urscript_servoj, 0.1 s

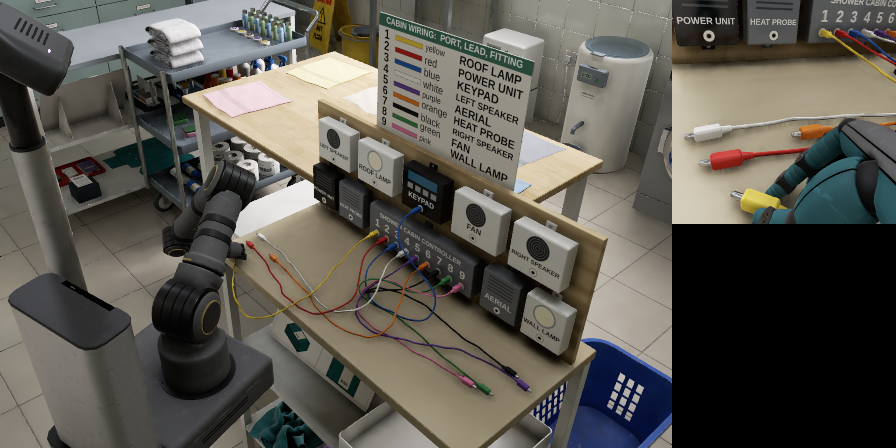R joints -11 53 44 113 71 -74 16, 455 259 12, 55 33 -77, 51 -86 0, 2, tips 13 28 104, 14 47 106, 6 37 59. Torso joints 574. Base. Camera -546 -762 1054, 68 48 -56, 57 -82 -1
servoj([-0.2003, 0.9211, 0.7652, 1.9747, 1.2446, -1.2926, 0.2801])
rq_move(250)
set_thumb([0.013, 0.028, 0.104])
set_index([0.014, 0.047, 0.106])
set_middle([0.006, 0.037, 0.059])
set_torso([0.574])
set_base([0.000, 0.000, 0.0000])

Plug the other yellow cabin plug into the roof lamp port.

servoj([-0.2012, 0.9228, 0.7638, 1.9729, 1.2437, -1.2929, 0.2801])
rq_move(254)
set_thumb([0.013, 0.034, 0.103])
set_index([0.014, 0.042, 0.104])
set_middle([0.005, 0.037, 0.057])
set_base([0.000, 0.000, 0.0001])
